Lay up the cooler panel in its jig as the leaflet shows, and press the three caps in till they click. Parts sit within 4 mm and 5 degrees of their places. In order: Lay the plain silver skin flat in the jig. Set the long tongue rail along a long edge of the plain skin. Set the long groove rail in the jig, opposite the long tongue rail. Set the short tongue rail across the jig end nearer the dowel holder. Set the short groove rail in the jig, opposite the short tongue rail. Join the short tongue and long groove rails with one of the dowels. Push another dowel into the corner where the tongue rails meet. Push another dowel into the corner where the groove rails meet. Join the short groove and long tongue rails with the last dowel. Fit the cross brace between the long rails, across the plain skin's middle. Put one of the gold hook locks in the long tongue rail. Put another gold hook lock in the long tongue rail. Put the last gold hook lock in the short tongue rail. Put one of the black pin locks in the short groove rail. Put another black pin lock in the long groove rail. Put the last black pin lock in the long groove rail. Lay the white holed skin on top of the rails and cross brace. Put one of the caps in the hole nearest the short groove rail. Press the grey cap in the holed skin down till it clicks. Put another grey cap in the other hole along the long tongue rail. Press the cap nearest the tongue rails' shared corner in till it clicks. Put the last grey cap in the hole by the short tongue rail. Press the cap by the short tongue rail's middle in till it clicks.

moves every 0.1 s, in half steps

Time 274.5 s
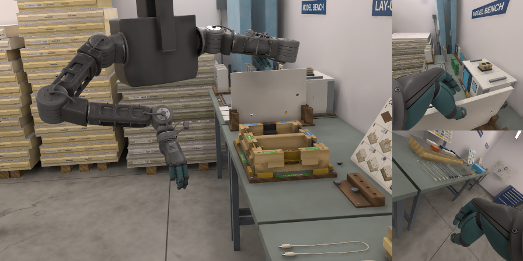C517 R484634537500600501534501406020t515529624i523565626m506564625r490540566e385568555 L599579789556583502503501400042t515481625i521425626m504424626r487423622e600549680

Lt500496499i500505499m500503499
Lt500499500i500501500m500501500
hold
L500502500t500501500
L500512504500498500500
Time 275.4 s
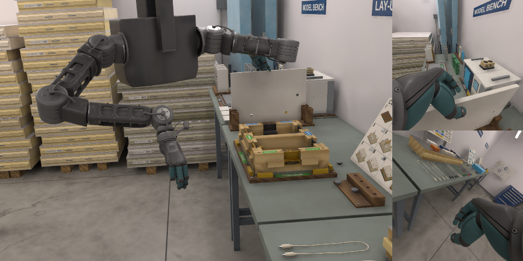C517 R484634537500600501534501406020t515529624i523565626m506564625r490540566e385568555 L599586791556583503504501400038t515480625i521427626m504427626r487426622e600550680

L499540498
L500530496
L500520496t500493500i500507500m500506500r500507500
L501512497t500496499i500503499m500502499
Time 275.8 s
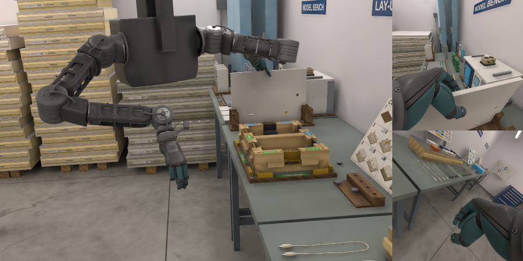C517 R483634537500600501534501406020t515529624i523565626m506564625r490540566e385568555 L599592790556583504504501400035t515478625i521428626m505428626r487428622e600550680

L501508497t501482496i500510498m500505499r500507499
Lt500496500i500505500m499505500r500506499
Li500503501m499504501r500505500
L500500500t500502502i500502501m500504500r500505500
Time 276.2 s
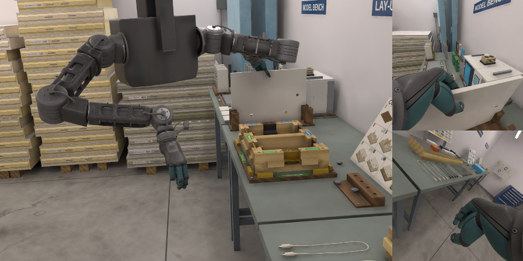C517 R484634537500600501534501406020t515529624i523565626m506564625r490540566e385568555 L600593790556583503504501400019t515470624i521436625m504434625r487436621e600550679

Lt500498501i500505500m500505500r500505500
Lt500496500i500506500m500506500r500505500
Lt500495500i500506500m500505500r500505500
Lt500495500i500506500m500505500r500505500
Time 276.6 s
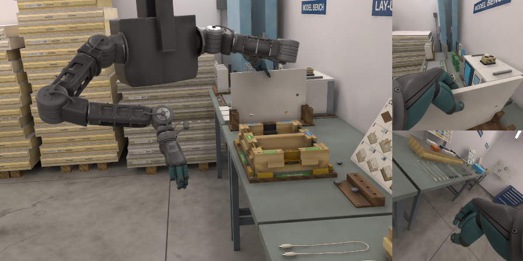C517 R484634537500600501534501406020t515529624i523565626m506564625r490540566e385568555 L600593790556583503504501400012t515468625i521441626m504439626r487442622e600550679

Lt500495500i500506500m500505500r500505500
Lt500495500i500506500m500505500r500505500
Lt500495500m500506500
Lm500503500r500503500
